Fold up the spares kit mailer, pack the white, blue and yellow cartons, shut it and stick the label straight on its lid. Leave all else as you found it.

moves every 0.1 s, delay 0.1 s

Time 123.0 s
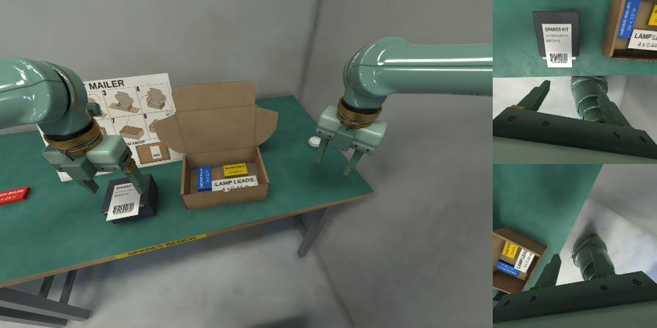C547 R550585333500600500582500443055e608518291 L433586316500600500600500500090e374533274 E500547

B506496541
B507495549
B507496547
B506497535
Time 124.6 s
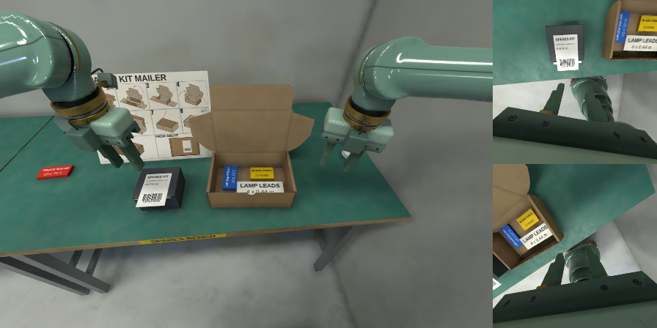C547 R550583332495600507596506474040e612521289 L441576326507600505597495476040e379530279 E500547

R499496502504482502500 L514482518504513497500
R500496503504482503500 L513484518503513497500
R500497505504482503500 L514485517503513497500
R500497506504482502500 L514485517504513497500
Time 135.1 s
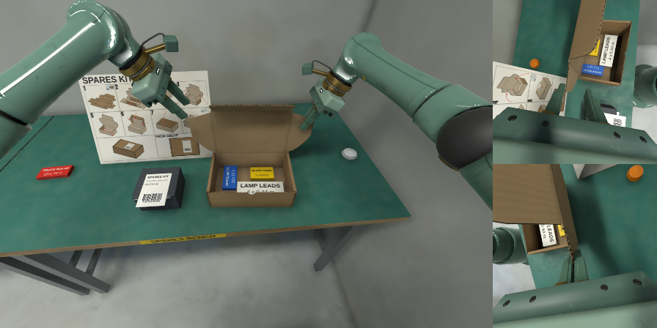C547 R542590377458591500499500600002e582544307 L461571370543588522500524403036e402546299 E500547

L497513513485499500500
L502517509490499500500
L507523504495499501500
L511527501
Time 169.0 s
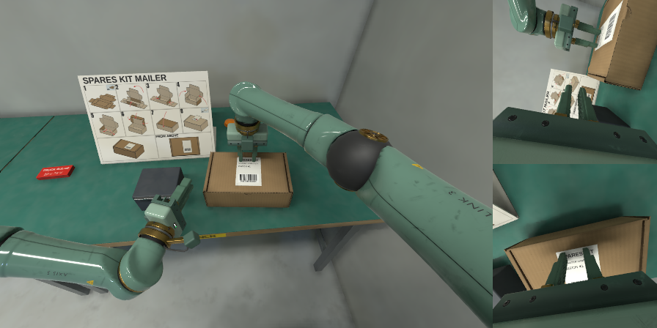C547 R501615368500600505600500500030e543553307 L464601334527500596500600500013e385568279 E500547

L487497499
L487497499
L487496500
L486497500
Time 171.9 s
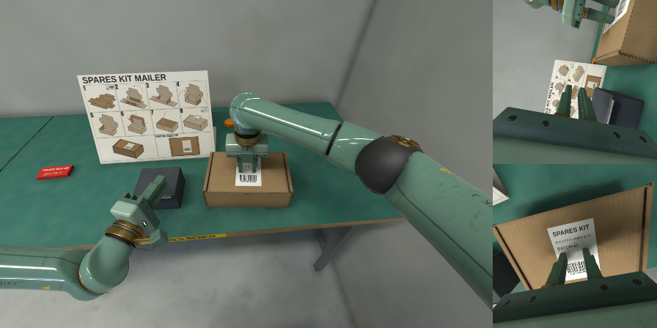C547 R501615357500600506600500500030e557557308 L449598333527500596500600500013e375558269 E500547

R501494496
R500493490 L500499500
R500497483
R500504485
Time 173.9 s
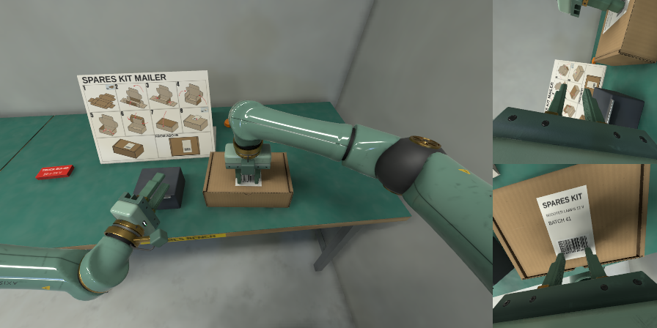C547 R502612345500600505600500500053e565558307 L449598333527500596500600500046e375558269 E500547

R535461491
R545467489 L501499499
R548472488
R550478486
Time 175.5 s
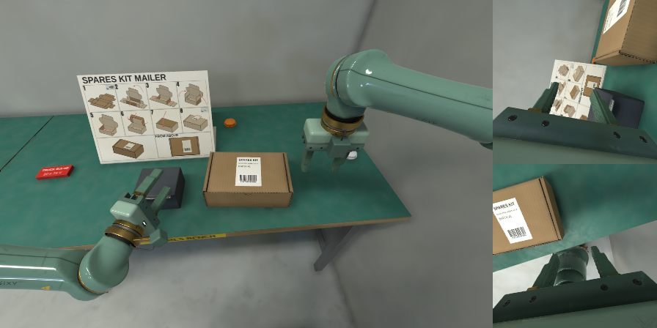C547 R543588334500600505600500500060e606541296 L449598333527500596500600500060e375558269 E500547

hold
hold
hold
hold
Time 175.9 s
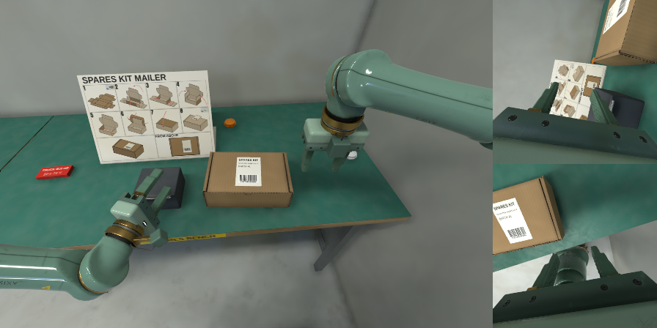C547 R543588334500600505600500500060e606541296 L449598333527500596500600500060e375558269 E500547

done
